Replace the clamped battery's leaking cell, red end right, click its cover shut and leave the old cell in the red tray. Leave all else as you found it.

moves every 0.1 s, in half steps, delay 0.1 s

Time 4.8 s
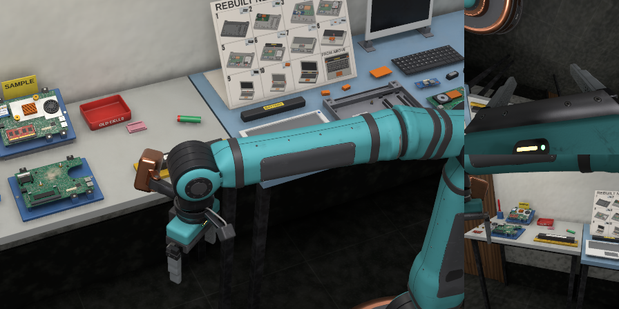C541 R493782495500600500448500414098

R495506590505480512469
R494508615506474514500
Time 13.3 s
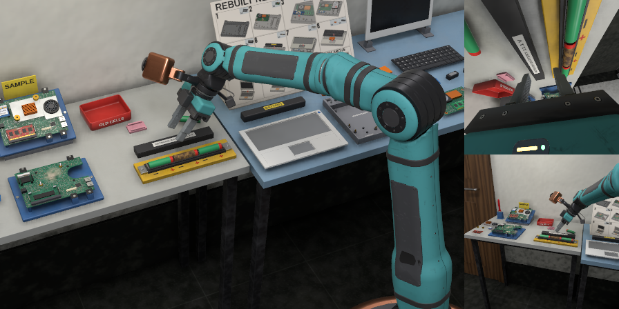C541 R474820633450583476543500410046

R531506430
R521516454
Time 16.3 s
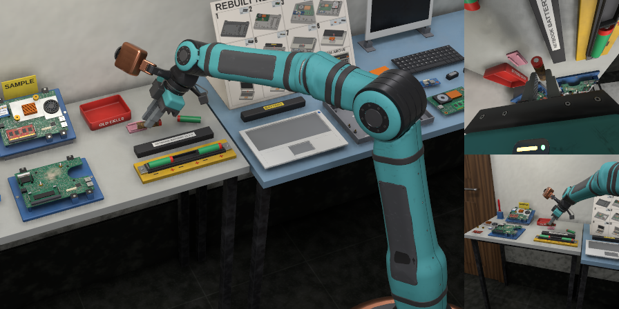C541 R453818643445583492527509404017

R398498579513520504500
R400498580513520504500
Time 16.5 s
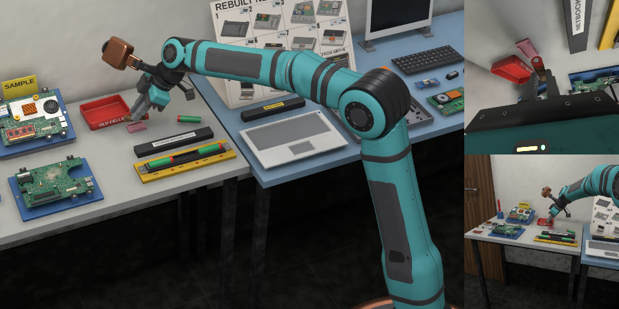C541 R444818649444583499521513403017

R408498574512518503500
R422498563510516503500
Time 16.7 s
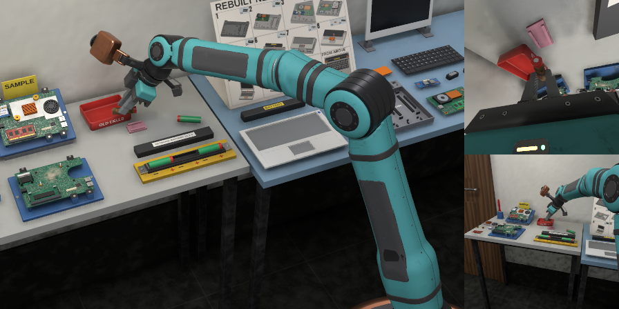C541 R433818658444583506514517402017

R449496540
hold
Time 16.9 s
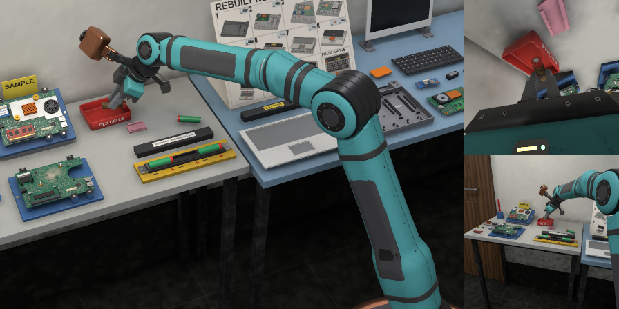C541 R428818662444582509511519402017

hold
hold
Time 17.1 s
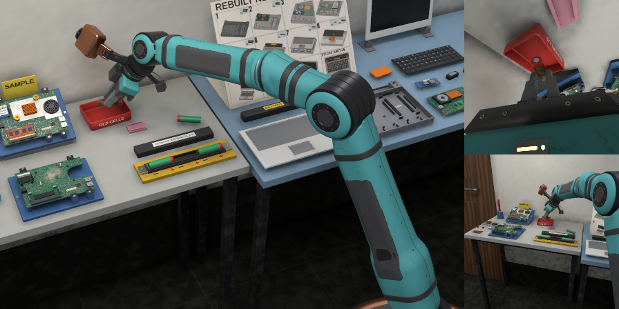C541 R426818663444582511510519402017

hold
hold
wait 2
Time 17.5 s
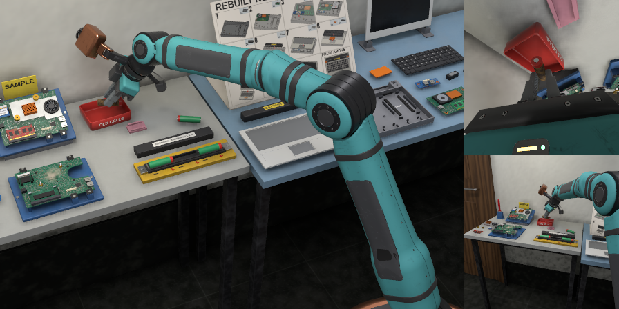C541 R426818663443582511510520402017

R494502507502500501500
R486506513
R483518516
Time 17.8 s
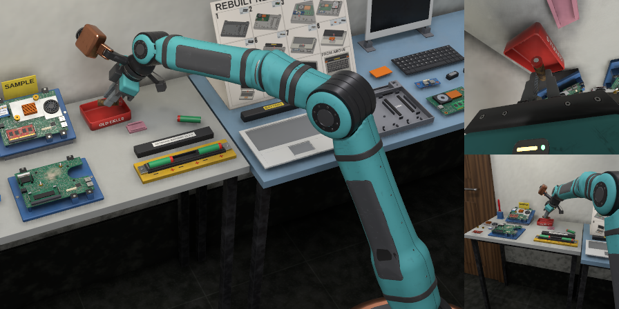C541 R426818664443582511510520403017

R486528513
R491544508
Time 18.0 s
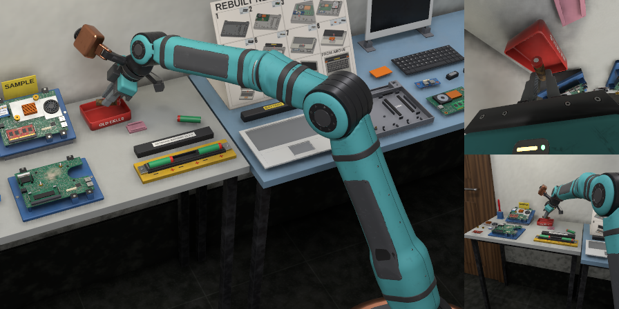C541 R424820665443582511510520403017

R497554503
R500546500
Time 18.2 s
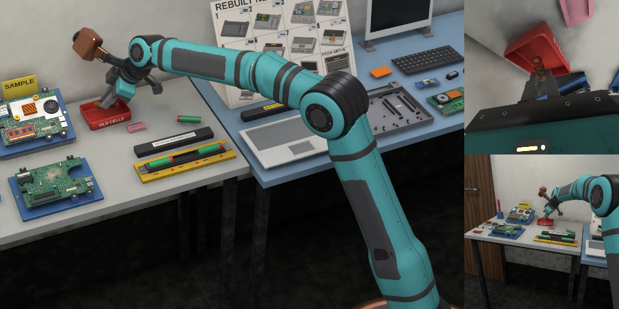C541 R423823666443582511510520403017

R502528499500500500510
R502508499500502500507
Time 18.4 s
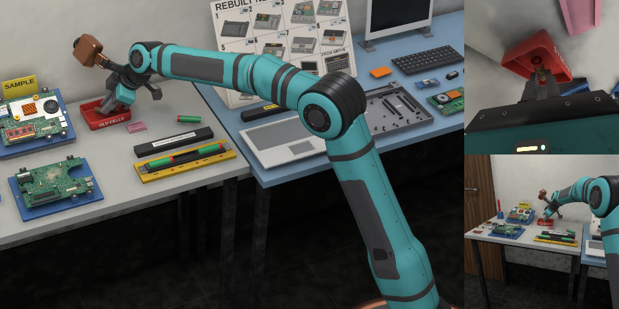C541 R423829666443582511510520403017

hold
R501498498
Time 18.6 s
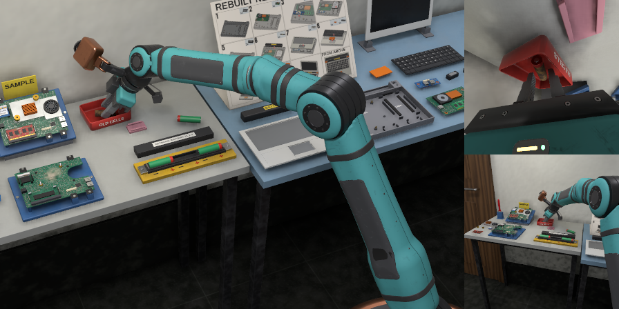C541 R423830666443582511509520402024

hold
hold
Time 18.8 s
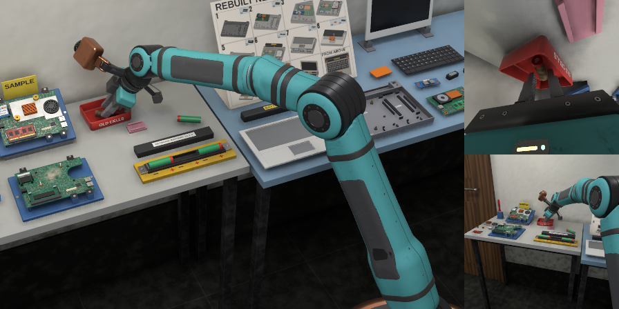C541 R423830666443582512509520402024

R501474498500498500500
R502454499
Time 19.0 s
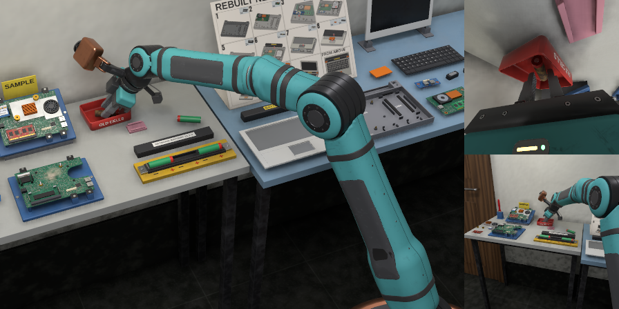C541 R423829666443582511509520402024

R509448498
R518460497498500499500
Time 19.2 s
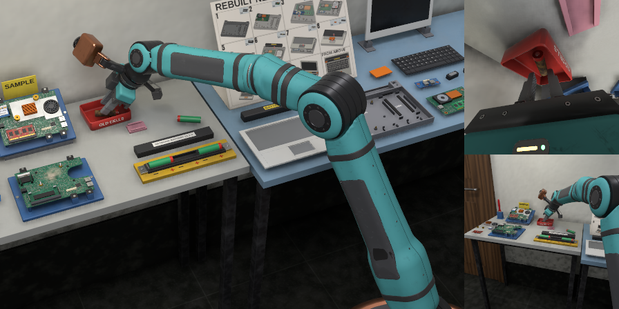C541 R423824666443582511510520403024

R540470497496502499500
R568474496494504500508
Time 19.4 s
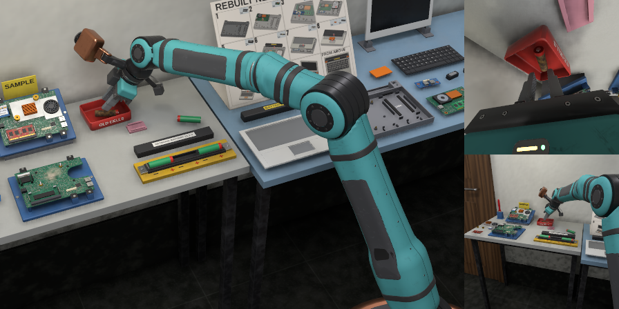C541 R425823666444582511510519402024

R595480496491506502500
R612490495489508501500
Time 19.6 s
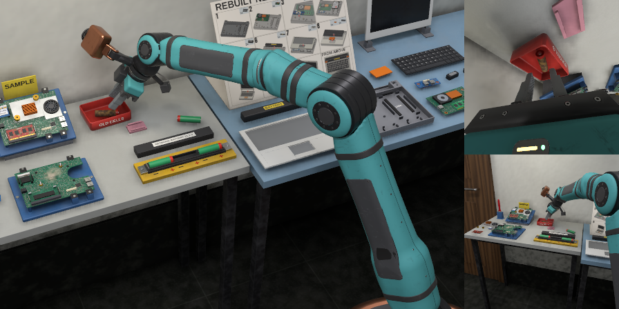C541 R433820666443582509508517402032

R620496495487508501500
R623498493488508499500
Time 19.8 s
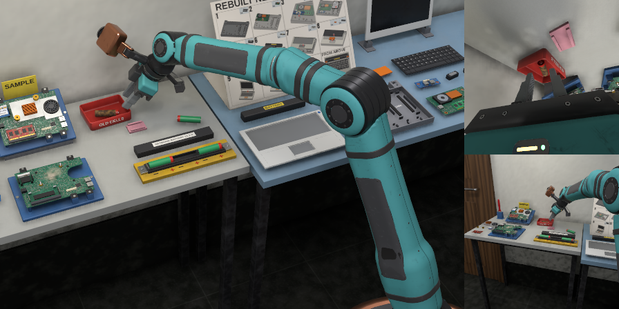C541 R441820666443582508506514401032

R624498494488508499500
R624500494489508501500
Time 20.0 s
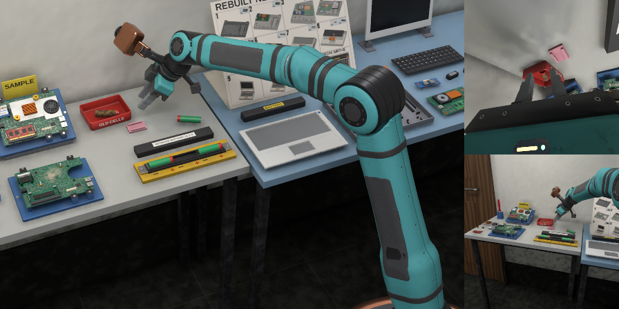C541 R454820665443582506503510401032

R624500494489508501500
R623500493489508501500
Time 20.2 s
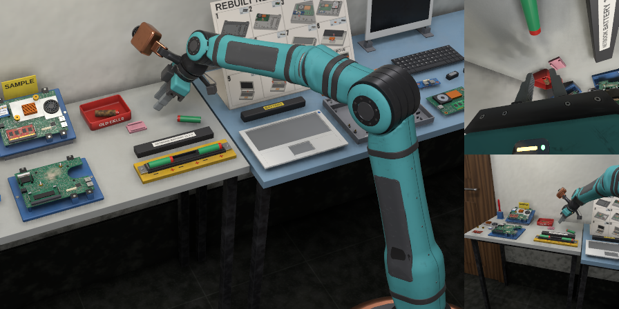C541 R465820665443582505500506400032

R612498493490508499500
R595500494490506499500
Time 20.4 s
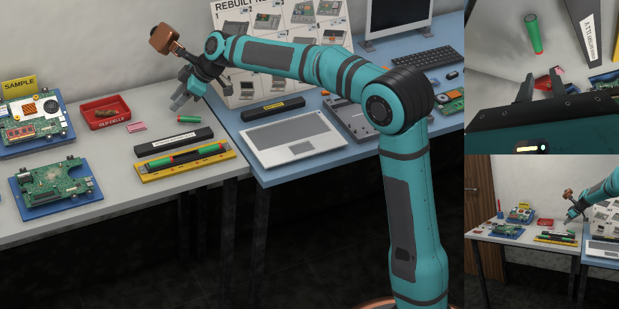C541 R475820665443582504498503400032

R561500497
R530498496
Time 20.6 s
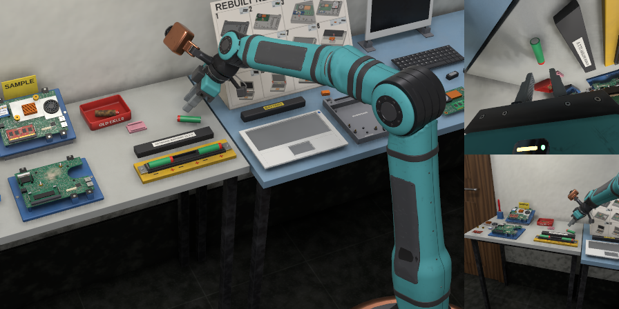C541 R481820664443582503497501400032

hold
hold
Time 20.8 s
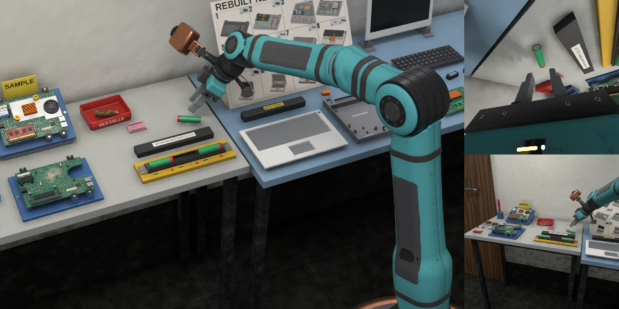C541 R483820664443582502496500400032

hold
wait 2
R490506499
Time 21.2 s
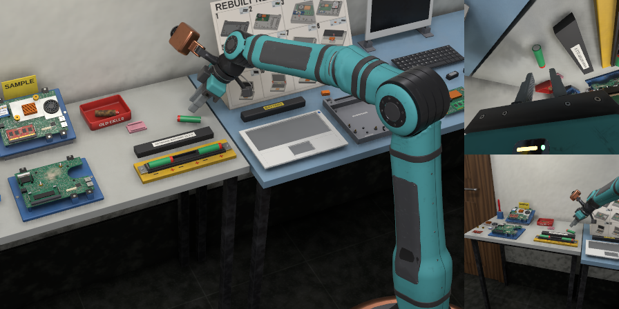C541 R483820664443582502496500400032

R482514499500502500500
R477522500
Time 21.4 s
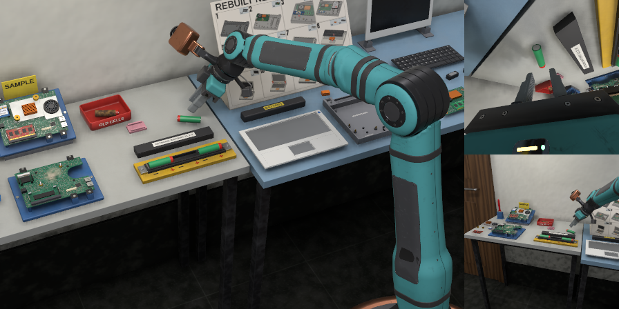C541 R482822664443582502496500400032

R482528499
R490534497
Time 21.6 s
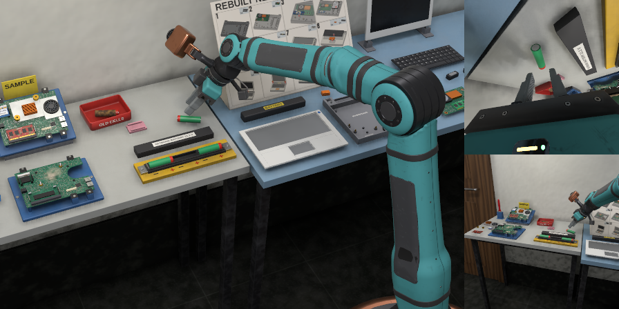C541 R480823664443582502496500400032

R497540497
R501532498
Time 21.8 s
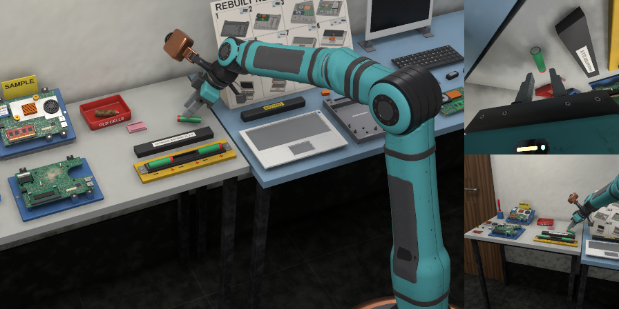C541 R479827664443582503496500400032

R501520498
hold
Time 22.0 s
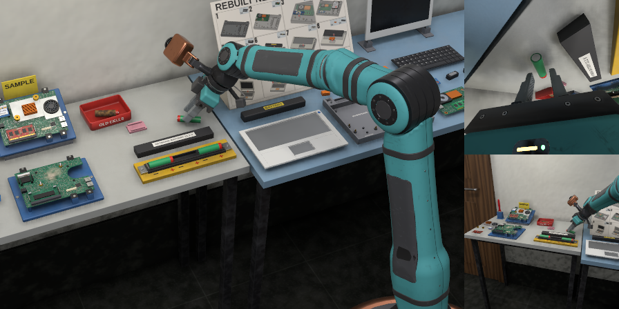C541 R479830664443582503496500400032

R501500498
hold
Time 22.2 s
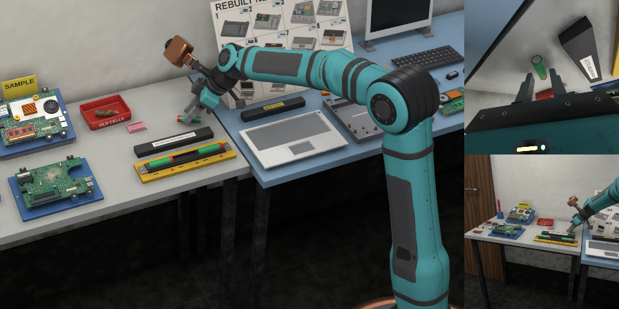C541 R479831664443582503496500400032

R501498498500500500468
hold
hold
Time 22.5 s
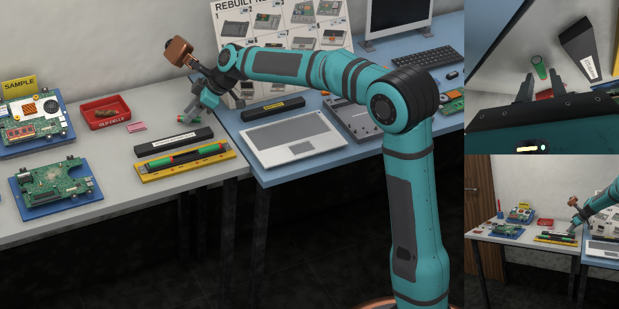C541 R479831665443582503496500400028

hold
hold
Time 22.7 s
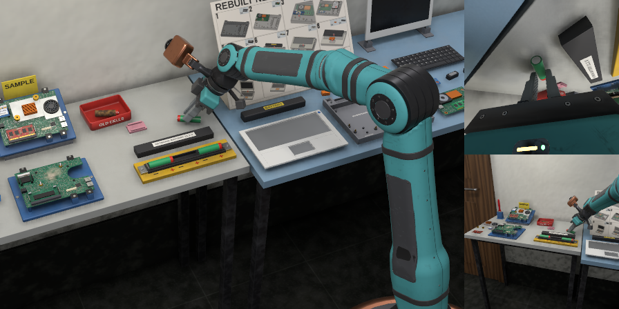C541 R479831665443582502496500400017

hold
R501472498500504500500
R501452498500510500500
R501444496501524498500
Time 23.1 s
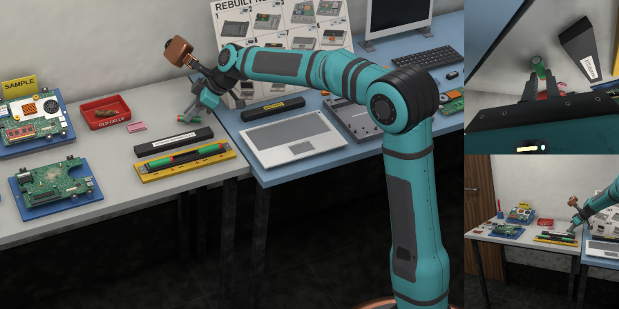C541 R479829665443582503494500400017

R502456492501536498500
R501468488501544496500
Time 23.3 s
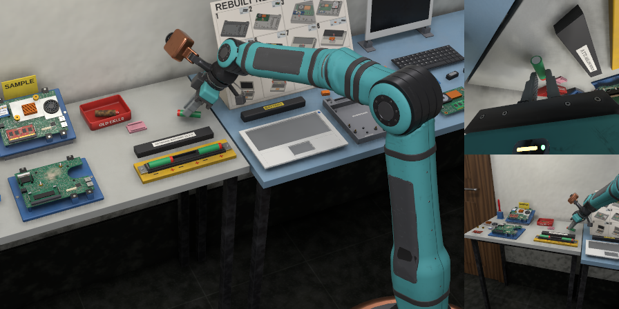C541 R479824665444583507487500401017

R501474484501546496500
R502478480499548496500
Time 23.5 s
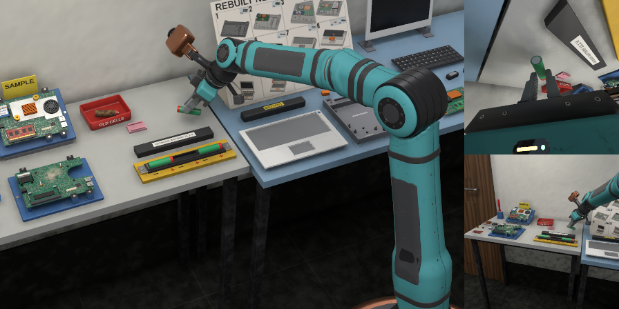C541 R479822664446583512477500403017

R500482477499548496500
R503486476499548496500
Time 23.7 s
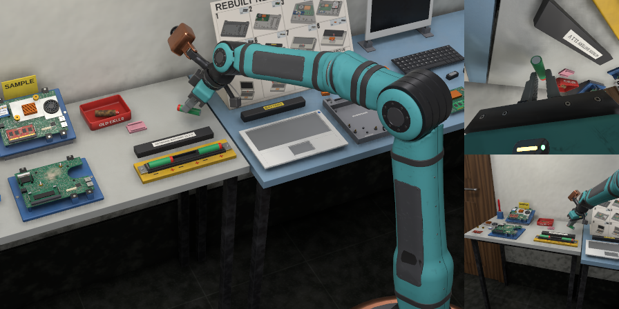C541 R480820662450584522460500408017

R501488473499548498500
R503490474499548498500
